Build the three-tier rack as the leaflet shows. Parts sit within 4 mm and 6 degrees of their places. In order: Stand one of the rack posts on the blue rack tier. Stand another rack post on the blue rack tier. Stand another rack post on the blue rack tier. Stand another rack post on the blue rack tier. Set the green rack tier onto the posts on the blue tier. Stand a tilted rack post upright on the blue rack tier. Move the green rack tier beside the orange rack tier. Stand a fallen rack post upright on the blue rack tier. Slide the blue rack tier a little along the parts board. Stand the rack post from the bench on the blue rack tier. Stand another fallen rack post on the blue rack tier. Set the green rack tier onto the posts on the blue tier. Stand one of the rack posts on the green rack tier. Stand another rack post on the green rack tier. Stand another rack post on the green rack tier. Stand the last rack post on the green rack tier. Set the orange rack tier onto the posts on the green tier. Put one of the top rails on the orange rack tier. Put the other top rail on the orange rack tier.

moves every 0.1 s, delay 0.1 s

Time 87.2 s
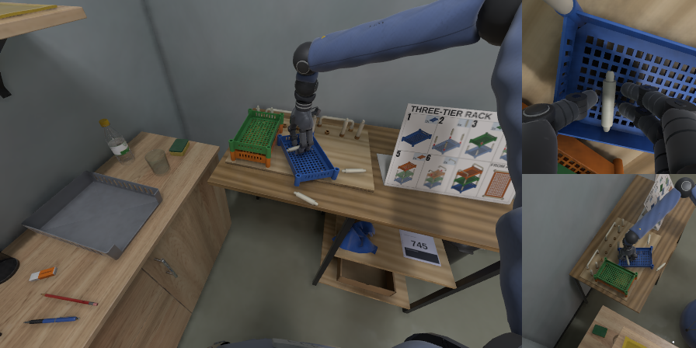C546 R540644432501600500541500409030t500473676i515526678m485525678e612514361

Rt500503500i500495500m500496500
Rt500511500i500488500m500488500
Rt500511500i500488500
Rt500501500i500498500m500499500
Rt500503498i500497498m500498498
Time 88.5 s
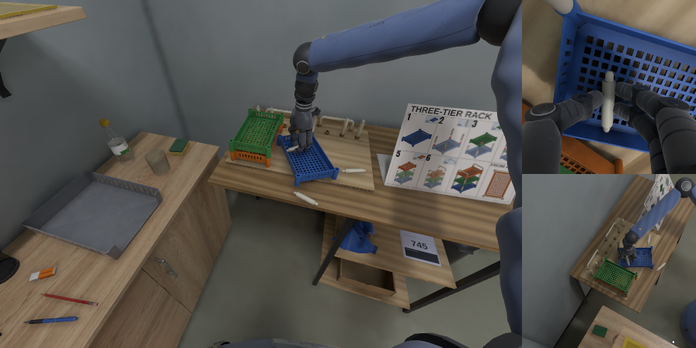C546 R540643432501600500541500409013t500481676i515516677m485517677e612513361

R499490498
R500489499
R500488499
R499486499
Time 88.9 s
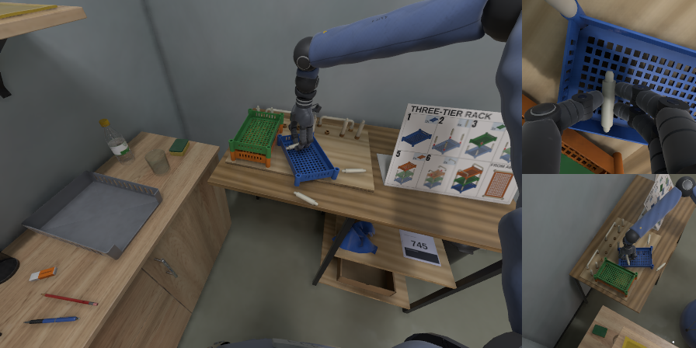C546 R540640432501600500541500409013t500481676i515516677m485517677e612512360

R499486499
R499490499
hold
hold
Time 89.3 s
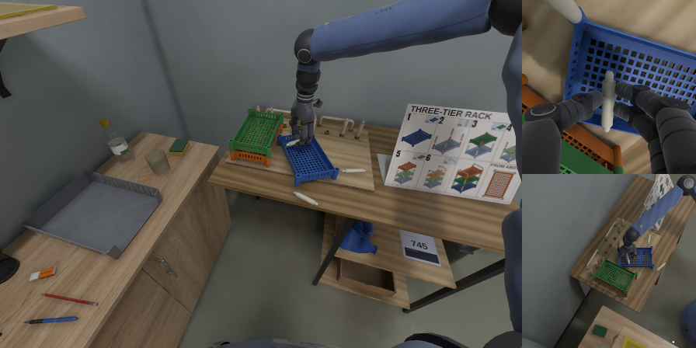C546 R540635432501600500541500409013t500481676i515516677m485517677e612509359

hold
hold
R499489499501499499500e497493499
R499478498503497498500e497485496
R499466496505495497500e498477492
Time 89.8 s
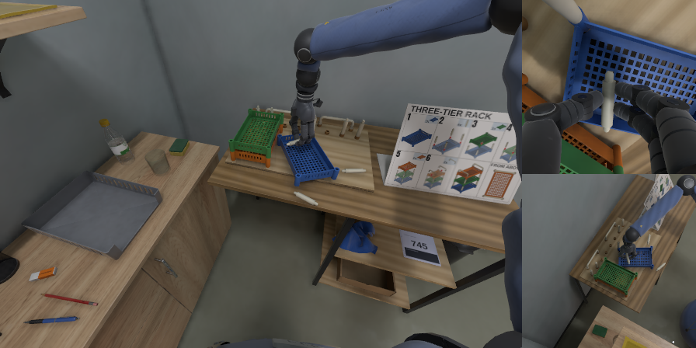C546 R540634432501600500542500409013t500481676i515516677m485517677e612508359

R501461494506493495500e499475490
R504463490507490493500e502475488
R506472485509488492500e505476486
R508482481510487492500
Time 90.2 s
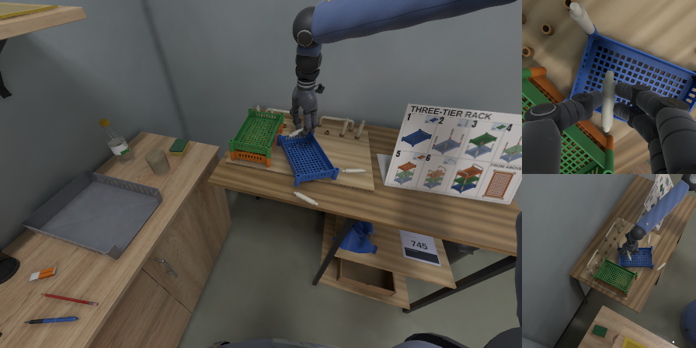C546 R542619430507599510551505414013t500481676i515516677m485517677e613496354

R509488480510487492500
R510491479509487491500
R511491479509487491500
R510491479509487492500
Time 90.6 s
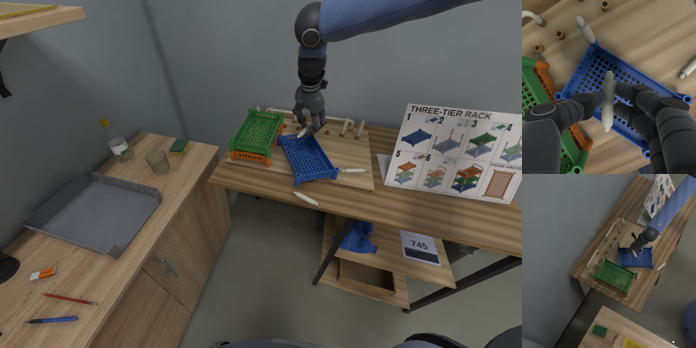C546 R546613423515595527568509427013t500481676i515516677m485517677e617488348

R510491479510487492500
R511492479510487491500e509489488
R511492479509488491500e508490489
R510491479509488492500e511492488
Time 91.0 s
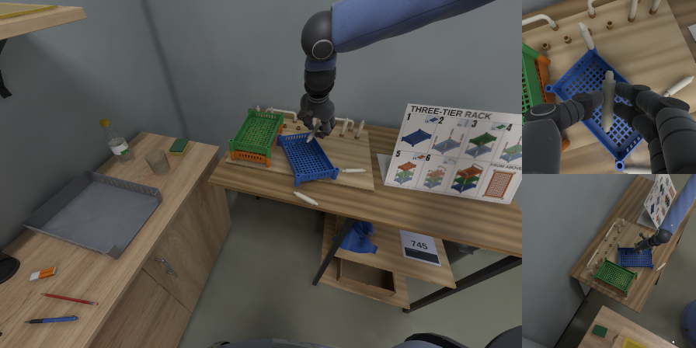C546 R551610415520588544582510443013t500481676i515516677m485517677e621482342

R510492479510487492500e513495488
R511492479510487492500e514497488
R511493480509488492500e514499490
R509492482508489492500
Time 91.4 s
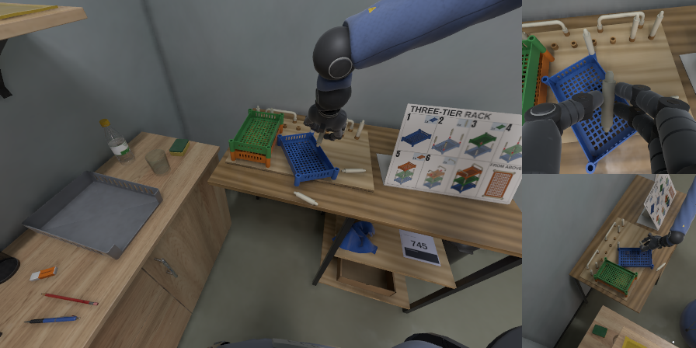C546 R556607407519578560592507461013t500481676i515516677m485517677e626479336

R507493484508490493500
R505495487506493495500
R504496491504495497500
R502497495
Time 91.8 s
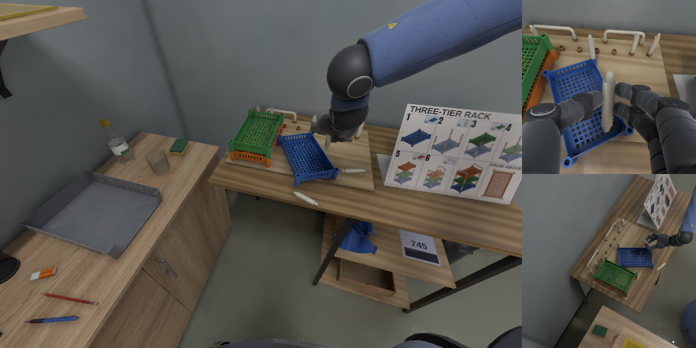C546 R560605401517569571597501476013t500481676i515516677m485517677e630478333

hold
hold
hold
hold
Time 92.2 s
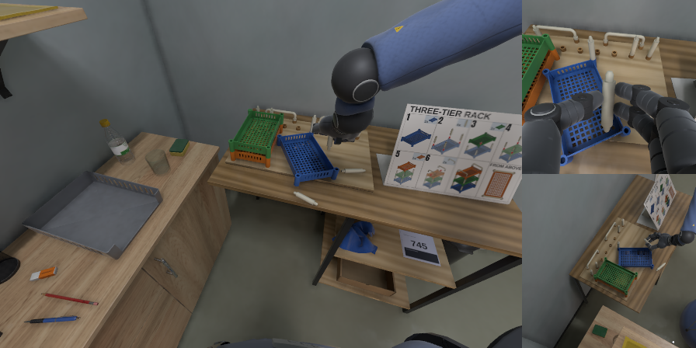C546 R561604400516567572598500478013t500481676i515516677m485517677e631478332

R499499499
R498499500 B499500499
R497499501 B498501498
R496498502501499500500 B497501498
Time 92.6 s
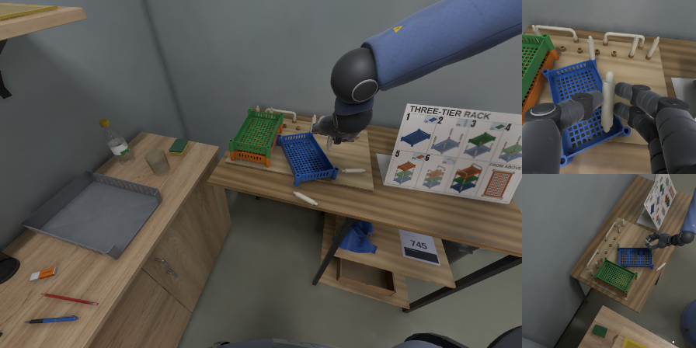C546 R561604400516567572598500478013t500481676i515516677m485517677e631478333

R494498504 B496501497
R494499506500499500500 B495501496
R493499507 B494501494
R492498508500499500500 B492501494
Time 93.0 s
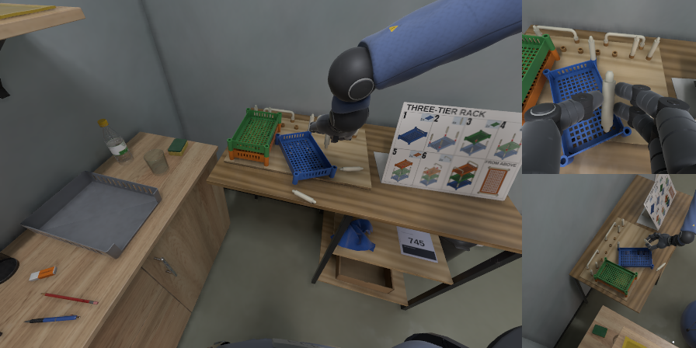C546 R559604402515567573598500479013t500481676i515516677m485517677e630479334

R491498510500498500500e500504502 B491501493
R490498511501498500500e500504503 B491502492
R488498512501498500500 B490502491
R487499514500498500500 B488502490
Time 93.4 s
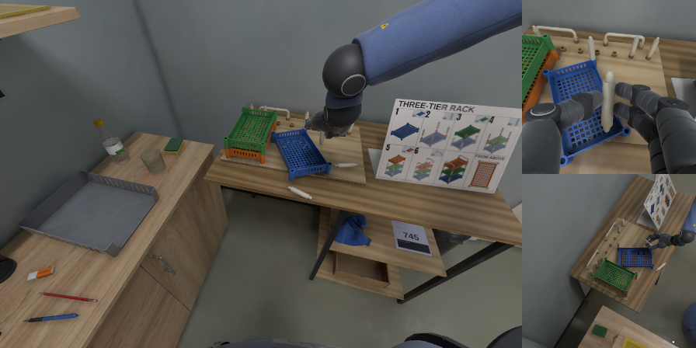C546 R555604408514567573598501481013t500481676i515516677m485517677e628479336

R487498514500497500500 B487502490
R487498515 B487503489
R485499516500498500500 B486503488
R483498517500497500500 B485503487
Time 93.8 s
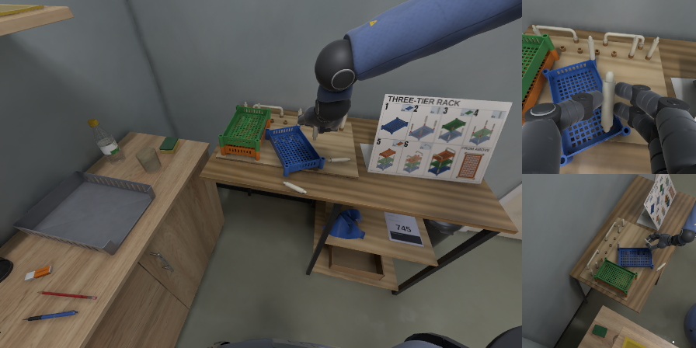C546 R550604414512567573599500484013t500481676i515516677m485517677e626481339

R483498517500497500500 B485503487
R484498517501497500500e495506507 B485503487
R482499519501497500500 B484503486
R481498518500497500500 B483503486
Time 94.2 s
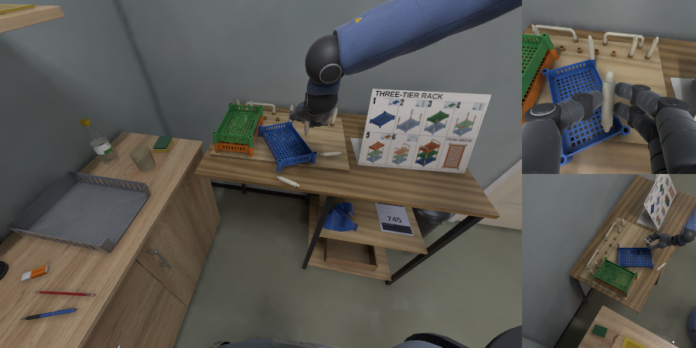C546 R543604422509567574599500488013t500481676i515516677m485517677e622483343

R481498518500497501500 B483503486
R481498518500497501500 B483503486
R481499518501497500500 B483503486
R480498519501497500500 B483503486
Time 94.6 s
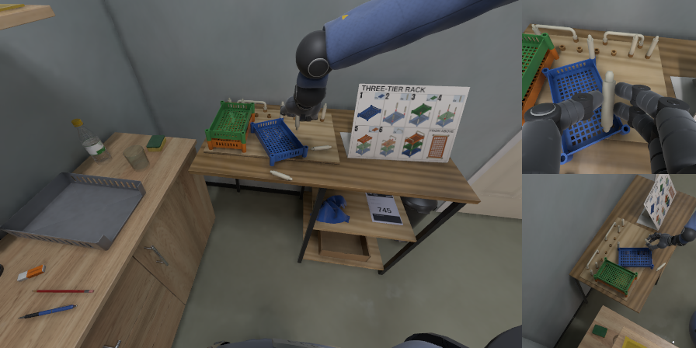C546 R535604431506567574600500492013t500481676i515516677m485517677e618485346

R479498518500497500500e489506509 B483503486
R480499517500497500500e490505508 B483503485
R480498517501497500500e491506508 B483503485
R481498516501497500500e493508508 B484503486
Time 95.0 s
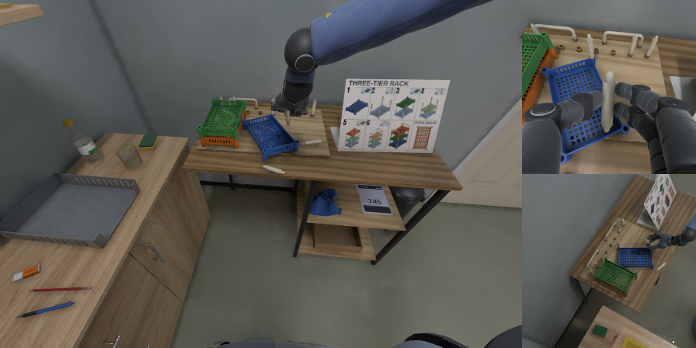C546 R527604439503567574600500496013t500481676i515516677m485517677e612486350

R481498516500497500500e492508508 B484503487
R481499515500497501500e492507508 B485503488
R482499514500497500500 B485503488
R483498513501497500500i500496499m500494498 B486503488
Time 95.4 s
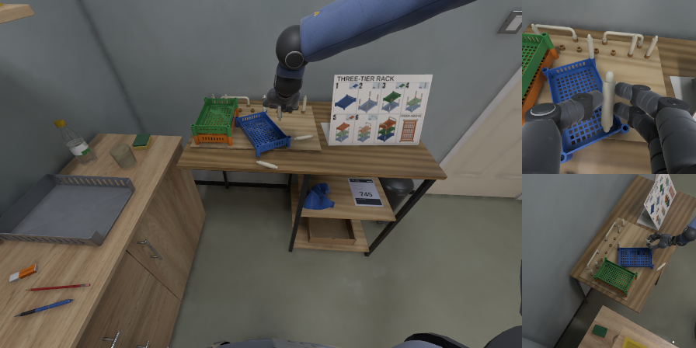C546 R519604446500567574600500500013t500481676i515516677m485517677e607488353

R483498512 B487502489
R484498512500498500500 B488502489
R485499511500498500500 B488502490
R486499509500498501500 B489502491
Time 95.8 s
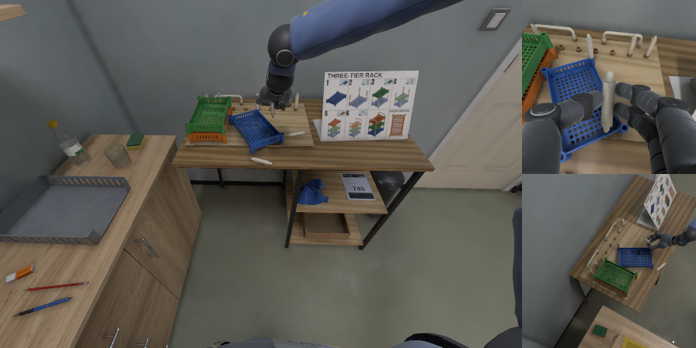C546 R512604452498567574600500503013t500481676i515517678m485516677e602490356

R486498508500498500500 B490502492
R488498508501498500500 B491502492
R490498506 B493501493
R492498505500499500500 B494501495
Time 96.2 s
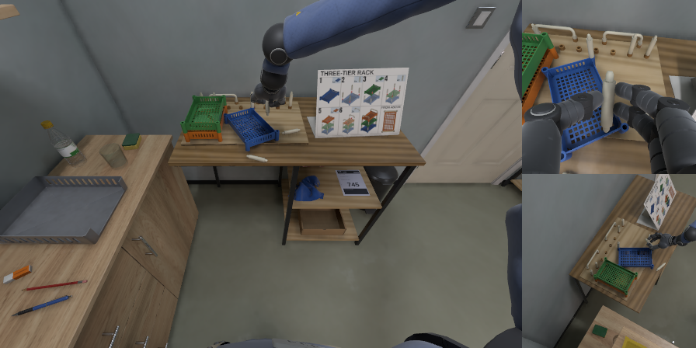C546 R507604456495567574600500506013t500481676i515517678m485516677e599491358

R493499504 B494501496
R494499503500499500500 B495501496
R495498501
R497498500 B499500499
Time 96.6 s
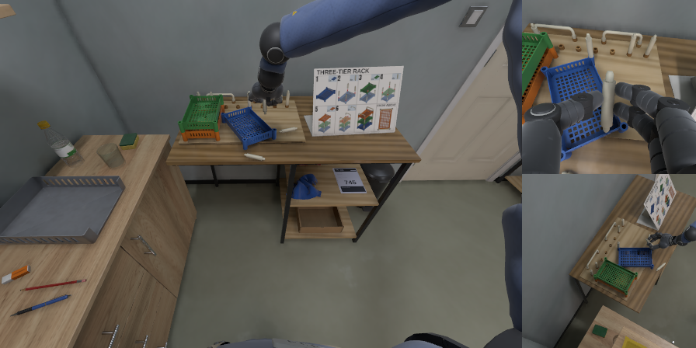C546 R505604458494567574600500507013t500481676i515517678m485516677e598492358

hold
hold
R499498499
hold
hold
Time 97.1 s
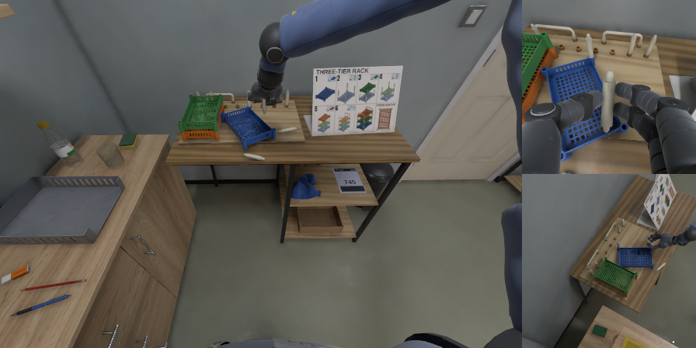C546 R504604458494567574600500507013t500481676i515517678m485516677e597492358

hold
R499498499
hold
Re501505500
hold
Re502507499
Re502507498
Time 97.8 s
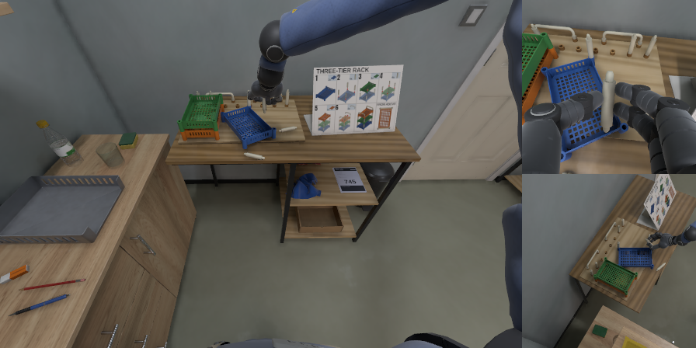C546 R504603458494567574600500507013t500481676i515517678m485516677e598492358

Re502509497
Re502508497
R499497499e502509497
Re502510497
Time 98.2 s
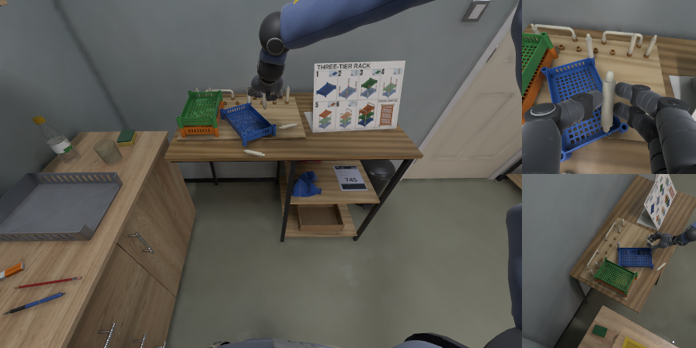C546 R504598458494567574600500507013t500481676i515517678m485516677e598489356

Re502512496
R499498499e502512495
Re502513495
Re502513495
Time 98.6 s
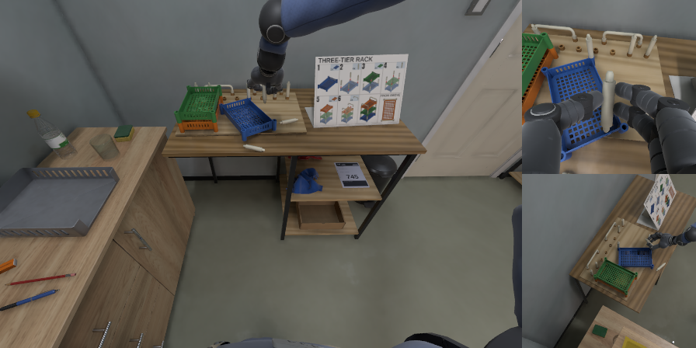C546 R504591459494567574600500507013t500481676i515517678m485516677e599485354

Re502514495
Re502514495
Re502514495
Re502514495
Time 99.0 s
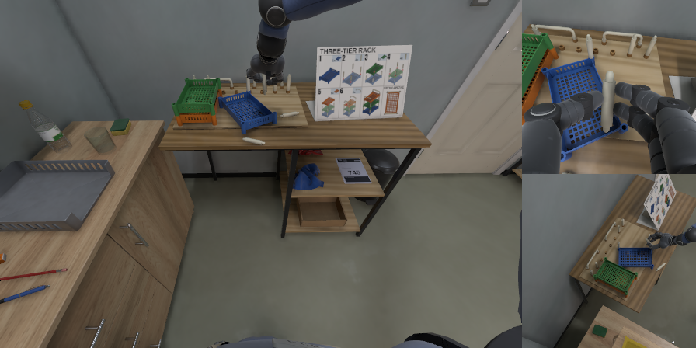C546 R504582459494567574600500507013t500481676i515517678m485516677e599481351

Re501514495
Re501514495
Re501515495
Re501515495
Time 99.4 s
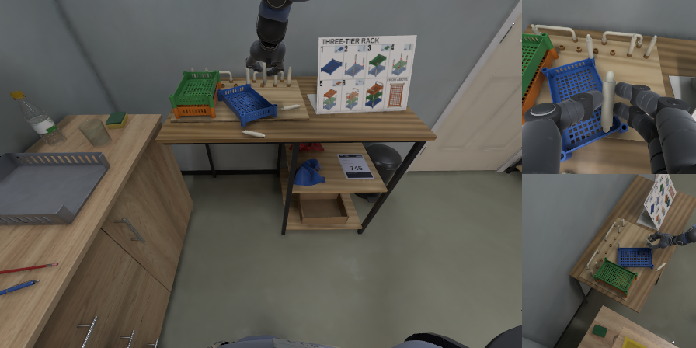C546 R504573459494567574600500507013t500481676i515517678m485516677e600476348

R499498499e501515495
Re501515496
Re501515496
Re500514496
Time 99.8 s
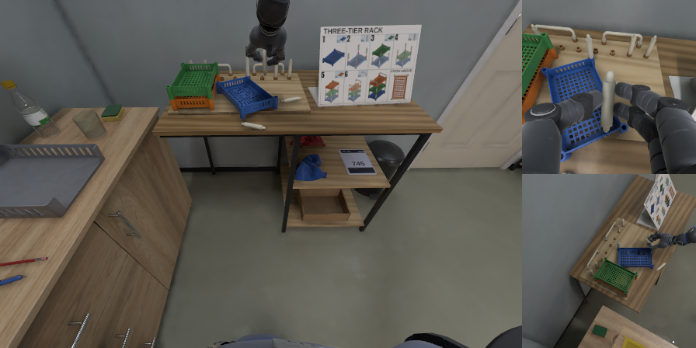C546 R504564459494567574600500507013t500481676i515517678m485516677e600473345

Re500514496
R499499499e500515496
Re500516496
Re500515495
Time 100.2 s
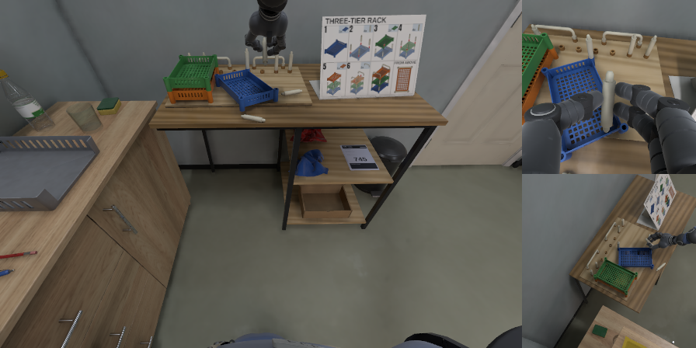C546 R504555459494567574600500507013t500481676i515517678m485516677e600469343

Re499514495
Re499513497
R499499499e500512498
Re500509499
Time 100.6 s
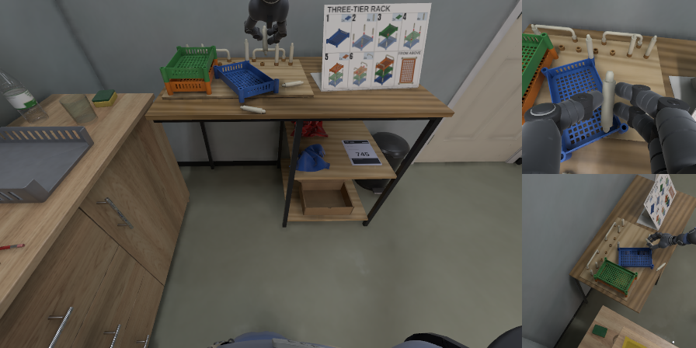C546 R504546459494567574600500507013t500481676i515517678m485516677e600466340

Re500508500
Re500507500
R499500499
hold
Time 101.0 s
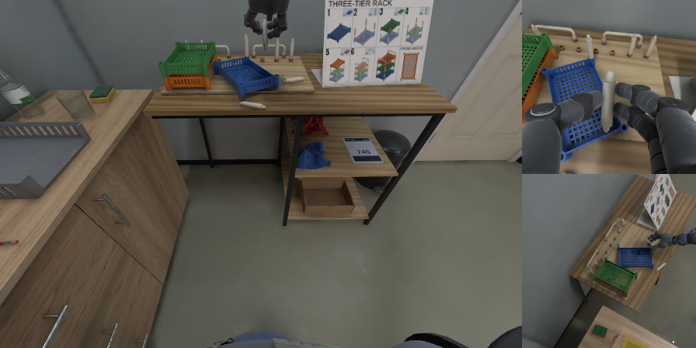C546 R504542459494567574600500507013t500481676i515517678m485516677e600464339

Re500505502
hold
hold
hold
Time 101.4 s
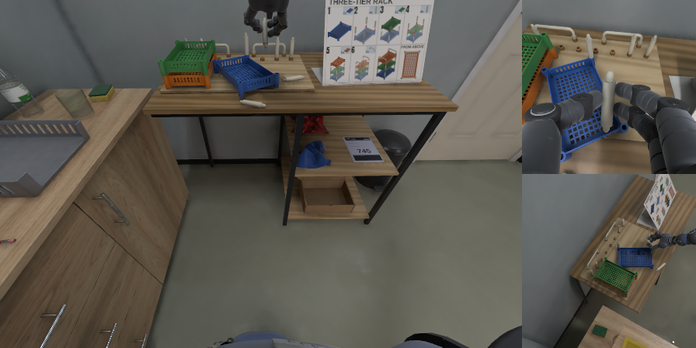C546 R504542459494567574600500507013t500481676i515517678m485516677e600464339

hold
R501501498503499500500
R503503497507499501500
R506505496511498502500
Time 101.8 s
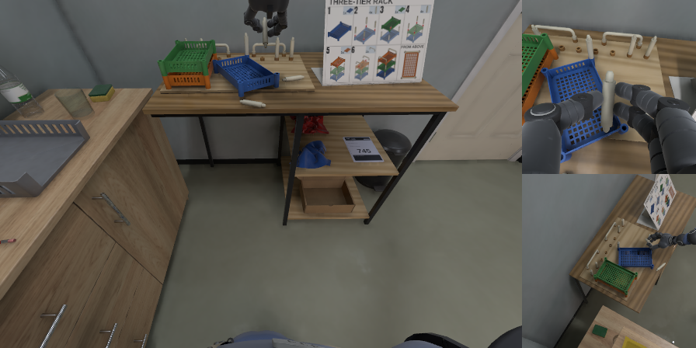C546 R505542459494566575600500508013t500481676i515517678m485516677e601464339

R506506496513498502500
R508507495516497502500
R508508494518497502500
R509509494518497502500
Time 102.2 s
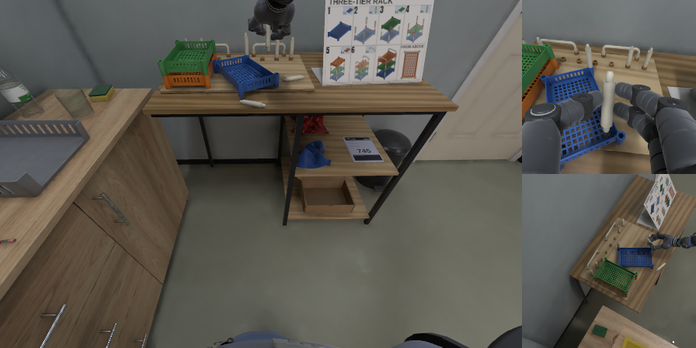C546 R507544458490551586599501511013t500481676i515517678m485516677e610468338

R508508495518496502500e527521502
R508509495518496503500e529525502
R509509495518497503500e534535505
R509508495516497502500e532536504
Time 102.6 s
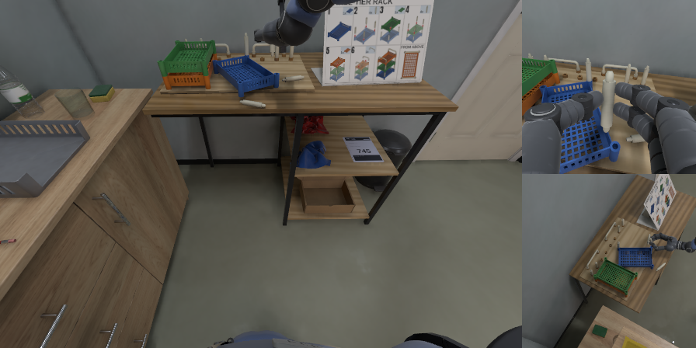C546 R511548456484526595599501516013t500481676i515517678m485516677e620476338

R507507496515497502500e528532503
R505510496513497502500e523531504
R504514497511498502500e516529507
R503518498507498501500e506521508
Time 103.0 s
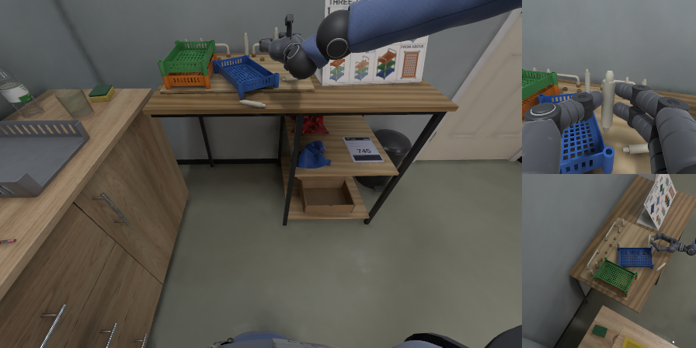C546 R515551455481506598598501519013t500481676i515517678m485516677e631489340

R502517499504499500500e499510507
R500511499
R498506499
hold
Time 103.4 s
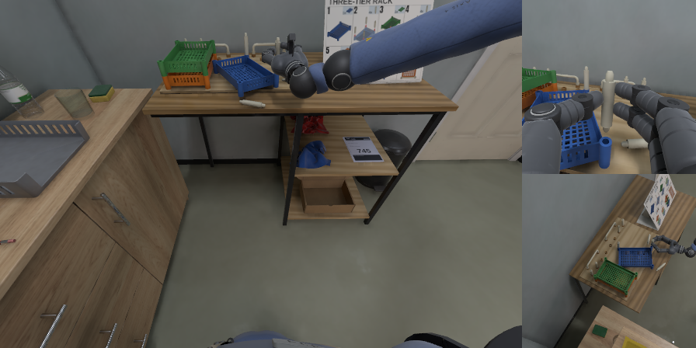C546 R516559455480499598598500520013t500481676i515517678m485516677e632495343

hold
hold
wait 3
R498498500
hold
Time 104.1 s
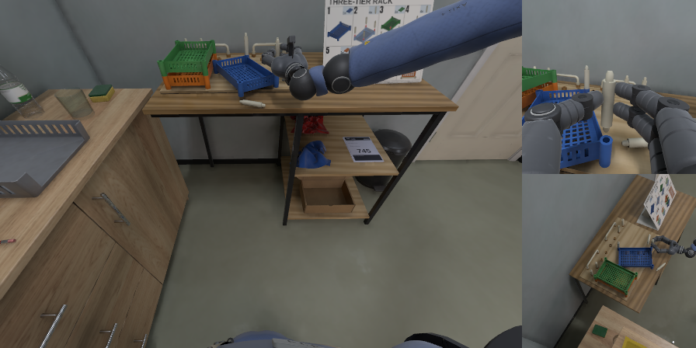C546 R516559455480499598598500520013t500481676i515517678m485516677e631495343

hold
hold
R500502498
R500505497
R500506497
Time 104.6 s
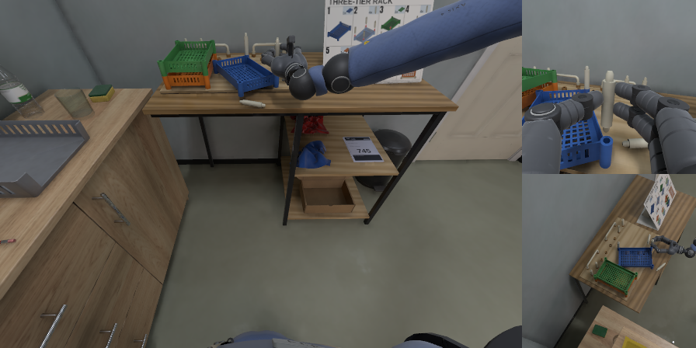C546 R516559455480499598598500520013t500481676i515517678m485516677e631495343

R500505498
hold
R500500499
hold
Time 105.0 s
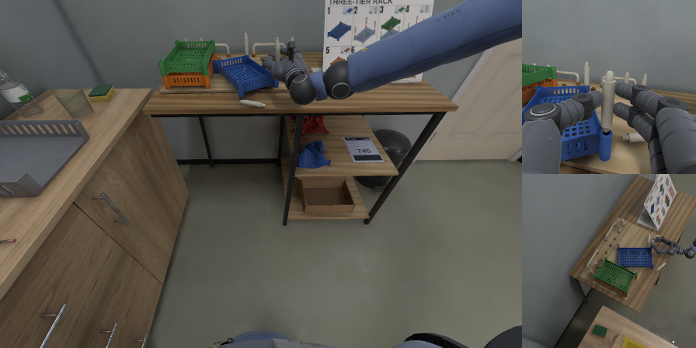C546 R516562454479499598598500521013t500481676i515517678m485516677e630495344

hold
R499503499
R499508500
R499510500
